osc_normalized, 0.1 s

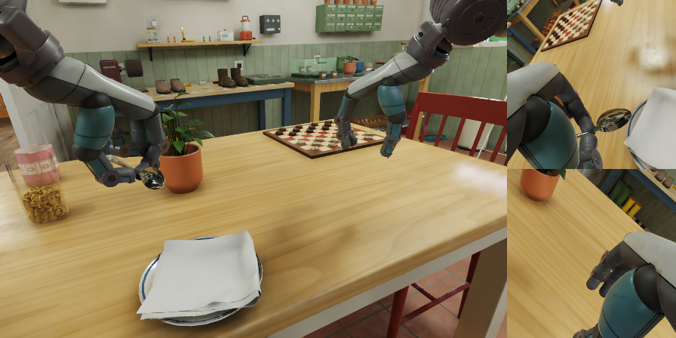R 572 -250 126, 0 0 -100, 97 26 0, 60, tips 21 18 154, 30 98 155, 6 98 155. L 577 174 140, 1 0 -100, -56 83 -1, 0, tips 24 -47 132, 28 -65 135, 9 -55 81. Camera 171 171 302, 85 -37 -38, -42 -91 -4

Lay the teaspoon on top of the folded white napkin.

[0.000, 0.000, 0.000, 0.000, 0.000, 0.000, -0.01, 0.000, 0.000, 0.000, 0.000, 0.000, 0.000, 0.000, 0.000, 0.000, -0.103, -0.064, -0.065, -0.001, 0.001, -0.006, 1.00, 0.000, 0.000, 0.000, 0.000, 0.000, 0.000, 0.000, 0.000, 0.000]
